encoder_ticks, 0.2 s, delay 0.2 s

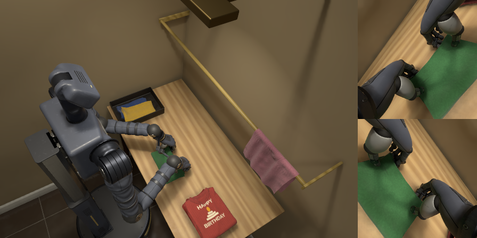R joints -6 15 -13 107 11 -70 6, 419 -199 826, -17 -4 -98, 97 18 -17, 26, tips 15 27 124, 21 67 125, 4 68 125, -13 68 121, -27 70 109. L joints 15 1 -46 87 3 -71 18, 437 -56 828, -15 8 -99, -86 48 17, 26, tips 15 -27 124, 21 -68 125, 4 -67 125, -13 -68 122, -28 -70 109. Torso joints 837. Base. Camera -45 -696 2248, 39 44 -81, 79 -61 4
1978,2221,1905,3262,2168,1249,2113,26,15,27,124,21,67,125,4,68,125,-13,68,121,-27,70,109,2216,2056,1521,3036,2081,1246,2258,26,15,-27,124,21,-68,125,4,-67,125,-13,-68,122,-28,-70,109,837,0,0,2048

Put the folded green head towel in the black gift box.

2006,2214,1900,3238,2169,1246,2111,38,15,20,124,21,73,125,4,73,125,-13,74,121,-27,76,109,2237,2038,1524,3002,2085,1254,2254,39,15,-20,124,21,-73,125,4,-73,125,-13,-74,122,-28,-76,109,837,0,0,2048
